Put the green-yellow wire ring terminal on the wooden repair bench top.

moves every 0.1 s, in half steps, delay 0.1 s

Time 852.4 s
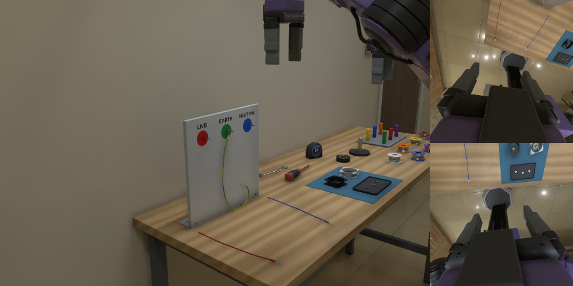C515 R623537539500600500561500579094e693497584 L540516472500600500561500580094e571495402

hold
L498508511502502504500
L493524529505502510500
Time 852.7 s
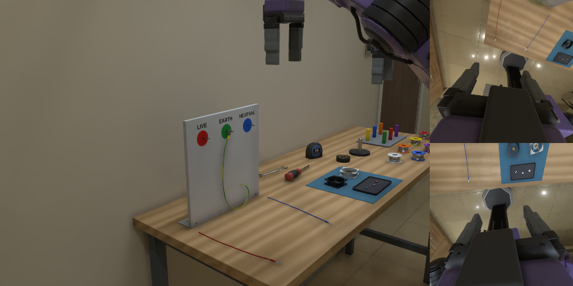C515 R623537539500600500561500579094e693497584 L540516472499600500561500579094e571495402

L487544551507504519500
L484558570508506524500
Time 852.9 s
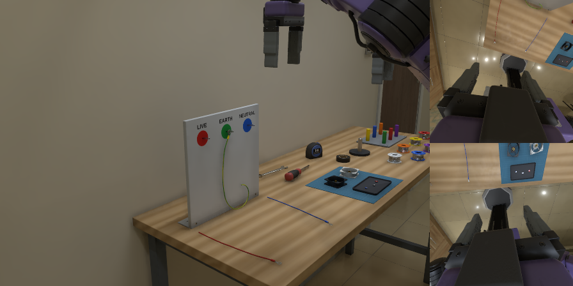C515 R623537539500600500561500579094e693497584 L539520476494600502562502579094e569498403

L483560575510508525500e451556526
L488554568509508523500e439580533
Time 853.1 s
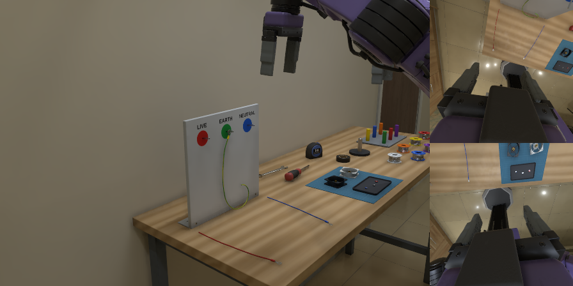C515 R623537539500600500561500579094e693497584 L537525484486599505564505577094e565501405

L488546556509506520500e437596536
L487544551510504518500e448592541
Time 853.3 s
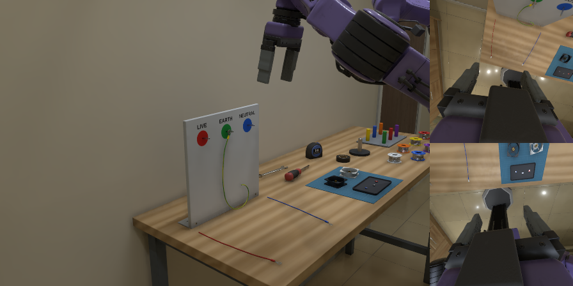C515 R623537540500600500561500579094e693497584 L537529488481598507565507576094e562505407

L484550563511506524500e453600548
L483562579512508529500e458610563
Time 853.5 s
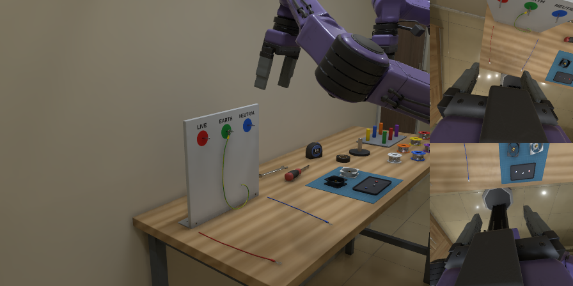C515 R623537539500600500561500579094e693497584 L535534494473596512565509575094e555518413

L483570591515508533500e466618568
L480572591515510536500e478620564
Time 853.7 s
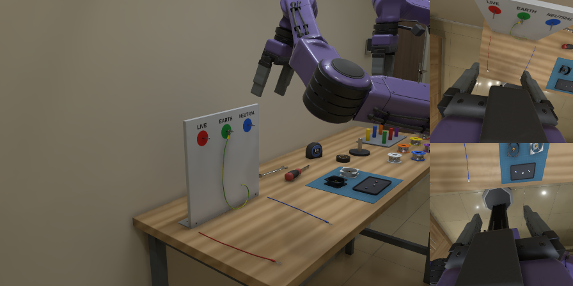C515 R623537539500600500561500579094e693497584 L533540503464592517566513574094e551529419

Re502502501 L479566586516510538500e491614558
L478558576516510538500e501606550
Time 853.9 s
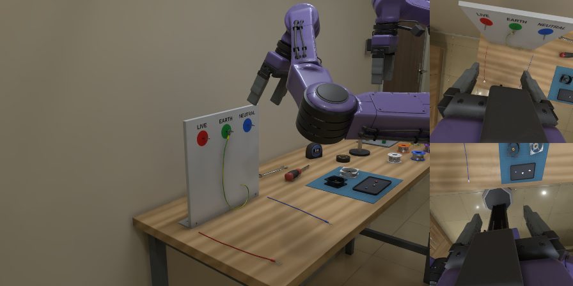C515 R623537540500600500561500579094e693497584 L532545509457588521567515573094e550535422

L480548561515510536500e508594536
L482538548513510532500e512582522
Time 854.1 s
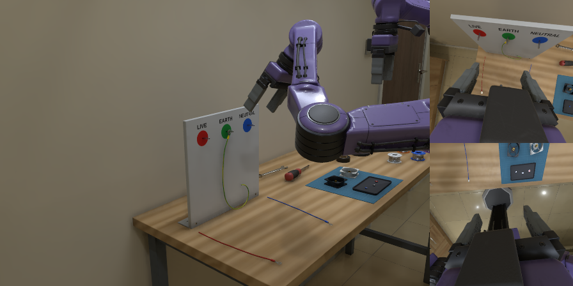C515 R623537539500600500561500579094e693497584 L530551516448581527567520572094e550545427

L484526533511508528500e512564510
L487516520509506523500e512552503
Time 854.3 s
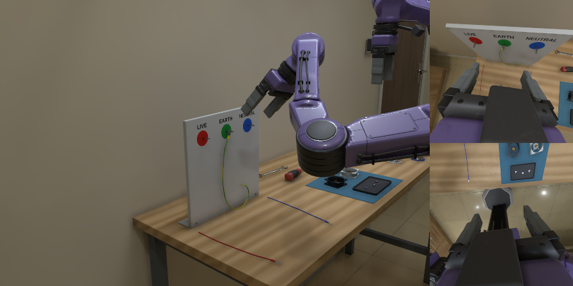C515 R623537539500600500561500579094e693497584 L528554521440573532567524570094e552556430

L490508508e509532501
L496502502503502507500
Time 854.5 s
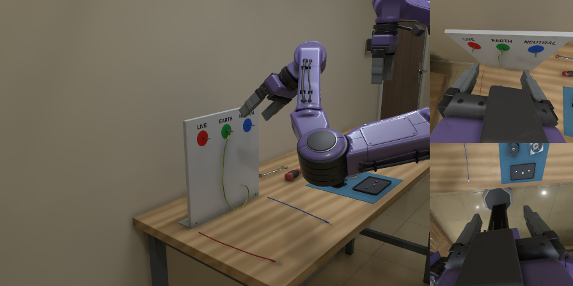C515 R623537539500600500561500579094e693497584 L527555522437569535566526570094e552558430

hold
hold
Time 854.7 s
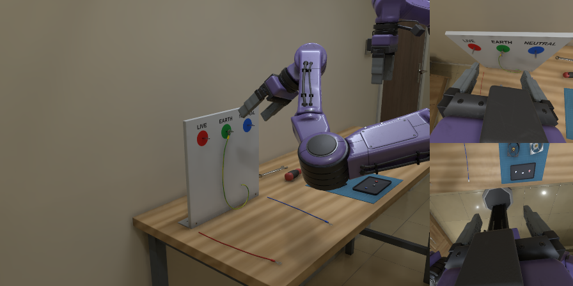C515 R623537539500600500561500579094e693497584 L527555522436568535566526570094e553560430

hold
L491514504496500502460
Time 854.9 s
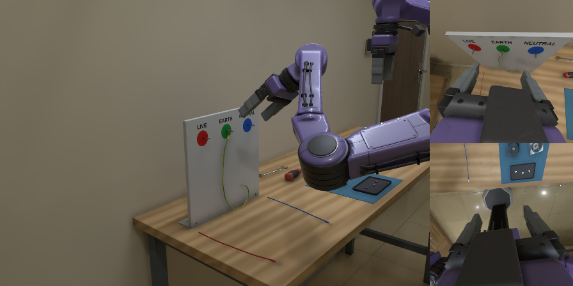C515 R623537539500600500561500579094e693497584 L527555522436568535566526570094e553560430

L479528508492500505460
L464548513487500509460
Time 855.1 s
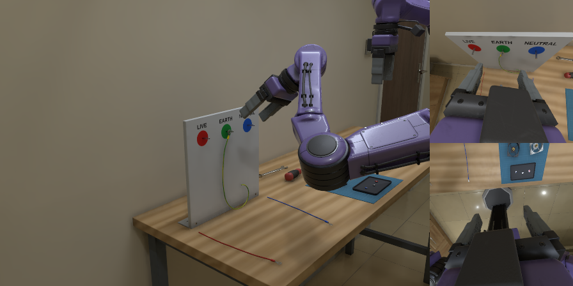C515 R623537539500600500561500579094e693497584 L526557522435568535566528570064e553560430

L455560514487500513466
L450566516487500513500
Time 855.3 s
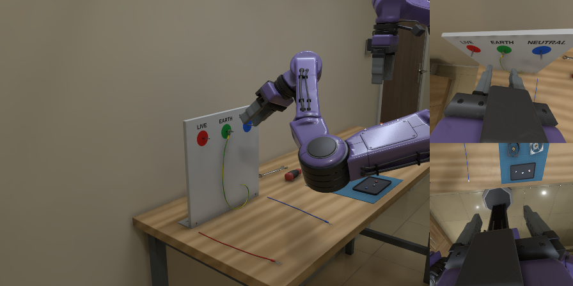C515 R623537539500600500561500579094e693497584 L521563524432567531565534568020e554562431

L450564518488500511500
L452554519492500509500
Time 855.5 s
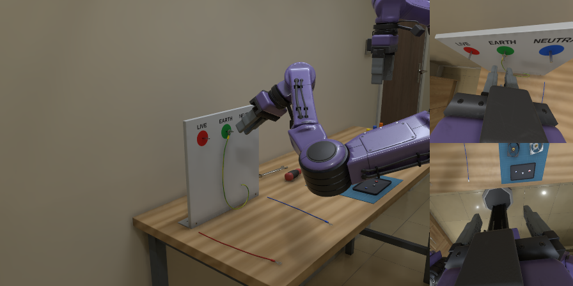C515 R623537539500600500561500579094e693497584 L517568525430566529564538567020e554564431

L458542521
L467528519499500502500
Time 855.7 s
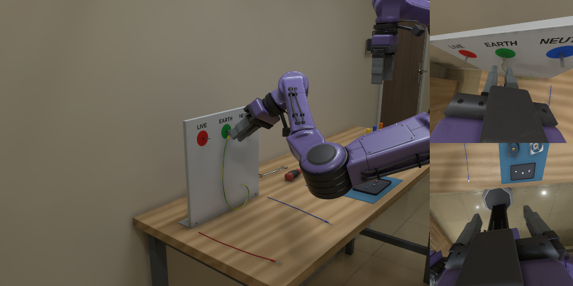C515 R623537539500600500561500579094e693497584 L513573527429565527563541566020e555566433

L476516516
L485508509
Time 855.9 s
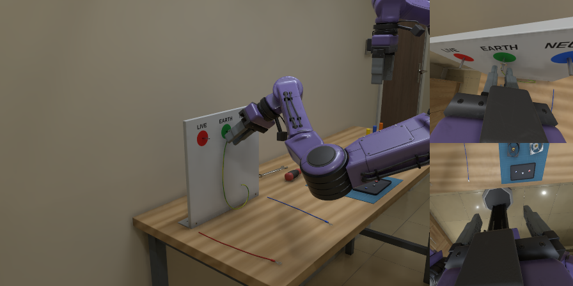C515 R623537539500600500561500579094e693497584 L510575529429565527562542566020e556567435

L495502504
hold
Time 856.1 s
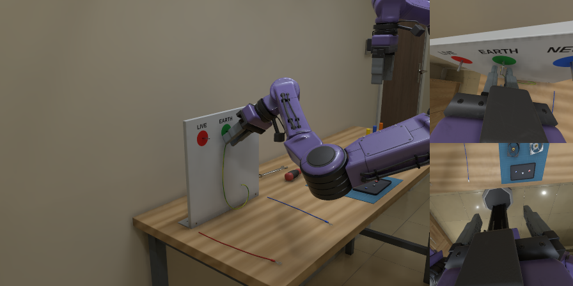C515 R623537539500600500561500579094e693497584 L508576530429565527563542566020e556568436

L501498498500500500480
hold
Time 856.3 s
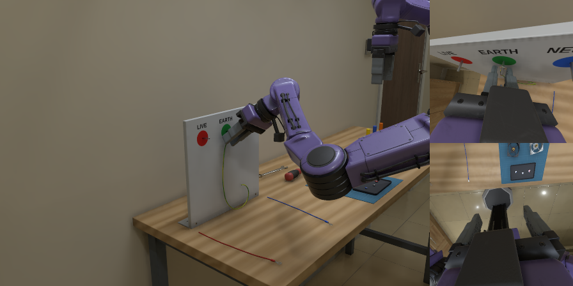C515 R623537539500600500561500579094e693497584 L509576530429565527563542566020e556568436

hold
L501500503
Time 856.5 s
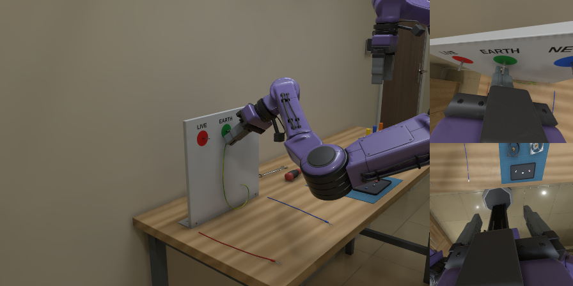C515 R623537539500600500561500579094e693497584 L509576529429565527563542566004e556568436

hold
hold
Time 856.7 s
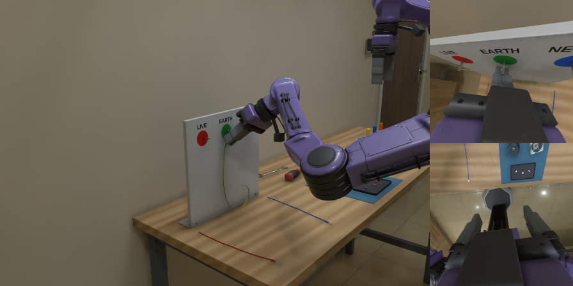C515 R623537539500600500561500579094e693497584 L509576529429565527562542566004e556568436

L503498502
L507496500502502501500
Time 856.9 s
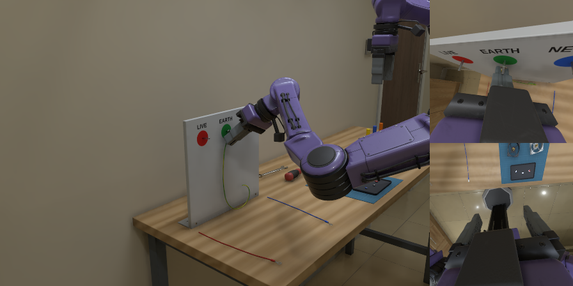C515 R623537539500600500561500579094e693497584 L509576529429565527562542566004e556568436

L513494494
L520492487
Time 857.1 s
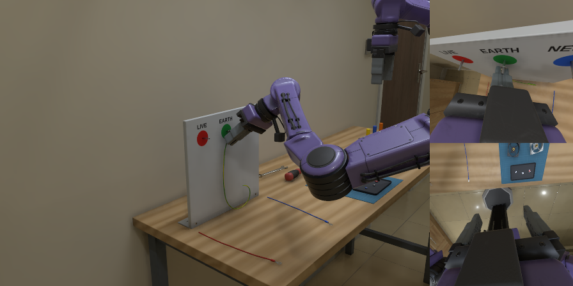C515 R623537539500600500561500579094e693497584 L510575529429564528563541566004e556568435

L526492478e500504481
L528494475
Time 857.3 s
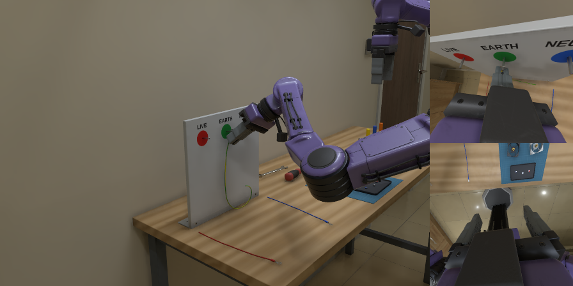C515 R623537539500600500561500579094e693497584 L512575527429564528563541566004e556568433

L521496482
L508498491
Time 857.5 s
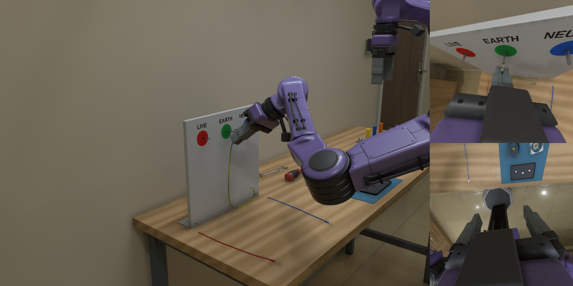C515 R623537539500600500561500579094e693497584 L514574525429564528563541566004e556568432

hold
hold
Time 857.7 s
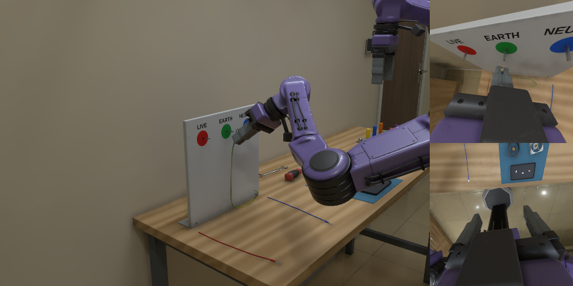C515 R623537539500600500561500579094e693497584 L514574525429564528563541566004e556568431

L500500500
hold
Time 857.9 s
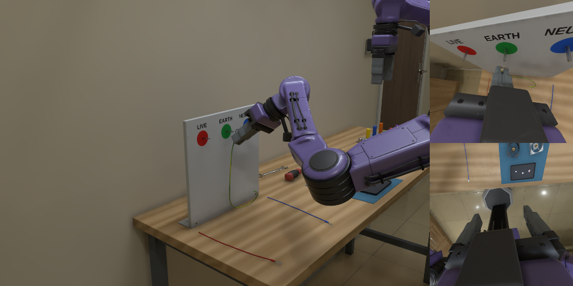C515 R623537539500600500561500579094e693497584 L514574525429564528563541566004e556568431

hold
hold
hold
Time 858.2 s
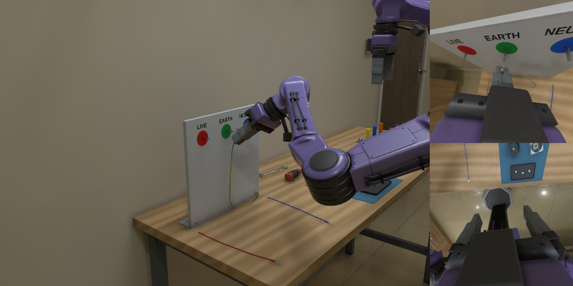C515 R623537539500600500561500579094e693497584 L514574525429564528563541566004e556568431

hold
hold
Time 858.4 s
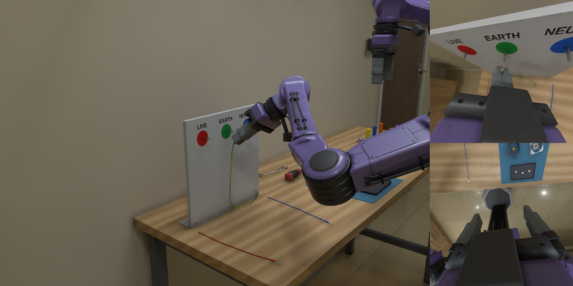C515 R623537539500600500561500579094e693497584 L514574525429564528563541566004e556568431

hold
L515500484488508500500
L528502468475516498500
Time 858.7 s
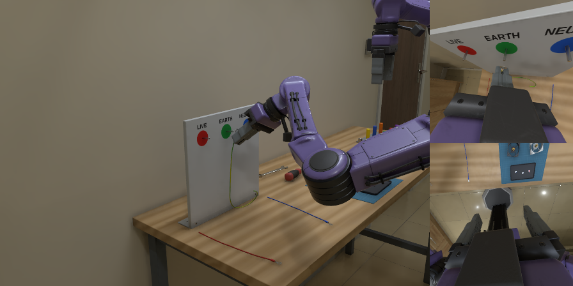C515 R623537539500600500561500579094e693497584 L514574525429564528563541566004e556568431

L538508458465522499500
L538516458463524498500
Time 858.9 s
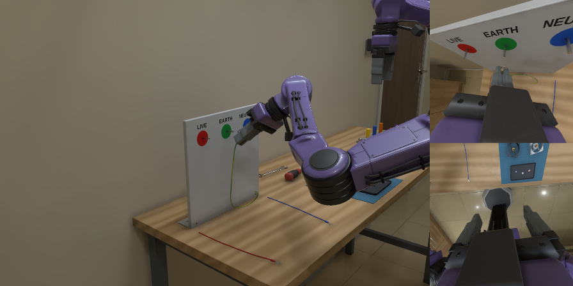C515 R623537540500600500561500579094e693497584 L516574522430566527566546560004e555567428

L539528461462526500500
L536532461462526500500
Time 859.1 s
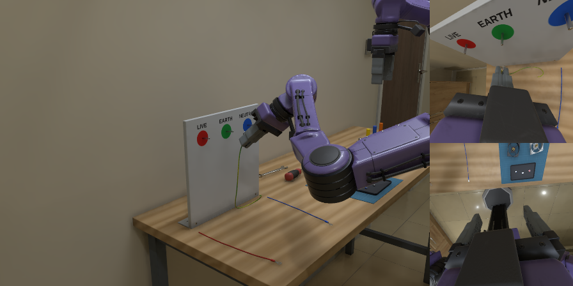C515 R623537539500600500561500579094e693497584 L521576517432570524571553546004e554563424

L534538465462526500500
L533542466462526497500
